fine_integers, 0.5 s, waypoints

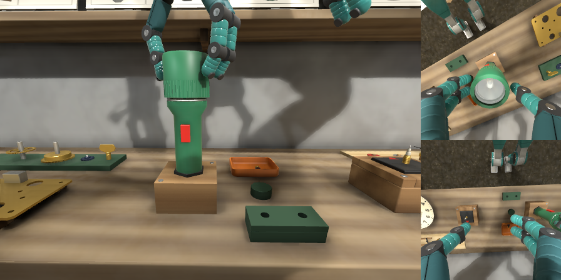R 401 -183 241, 0 2 -100, 1 100 2, 69, tips 0 -44 145, 12 42 146, -12 43 146. L 447 31 188, 0 0 -100, 53 85 0, 68, tips 0 43 145, 12 -42 146, -12 -42 146. Base. Head 0 14. Camera 188 0 155, 97 0 -24, 0 -100 0
40097,-18332,24074,-106,-31374,-241,6927,0,-4408,14545,1151,4197,14605,-1152,4261,14633,44720,3150,18772,-8630,-30161,-50,6758,0,4292,14546,1152,-4197,14635,-1152,-4153,14619,0,0,0,-10,2435

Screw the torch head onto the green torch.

40101,-18335,24077,-106,-31375,-242,6949,0,-4349,14540,1152,4233,14607,-1151,4297,14635,44725,3145,18772,-8677,-30148,-49,3690,0,1458,13999,1151,-2051,14359,-1151,-1979,14346,-25,9,1,-12,2427
